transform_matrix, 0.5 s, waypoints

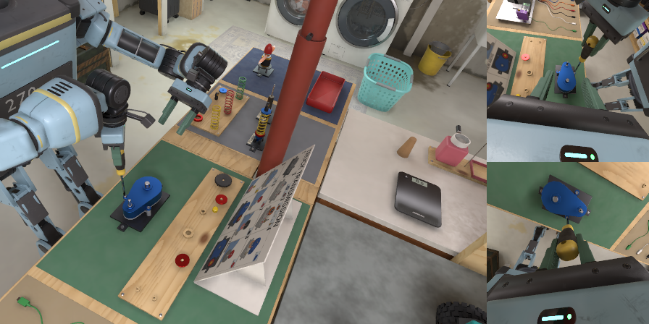R 388 -46 220, 1 -2 -100, 58 -81 2, 32. L 468 89 269, -13 -78 -61, -99 16 -1, 55. Base. Camera 841 -521 884, -17 68 -71, 91 39 16
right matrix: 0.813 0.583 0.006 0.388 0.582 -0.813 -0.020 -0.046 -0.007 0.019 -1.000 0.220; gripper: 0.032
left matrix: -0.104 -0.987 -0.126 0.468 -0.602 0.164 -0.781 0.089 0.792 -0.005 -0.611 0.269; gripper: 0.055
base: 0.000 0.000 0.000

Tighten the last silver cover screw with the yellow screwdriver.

right matrix: -0.113 0.994 0.015 0.390 0.993 0.113 -0.020 -0.045 -0.022 0.012 -1.000 0.221; gripper: 0.000
left matrix: -0.105 -0.986 -0.128 0.468 -0.602 0.165 -0.782 0.089 0.792 -0.005 -0.611 0.269
base: 0.000 0.000 -0.001
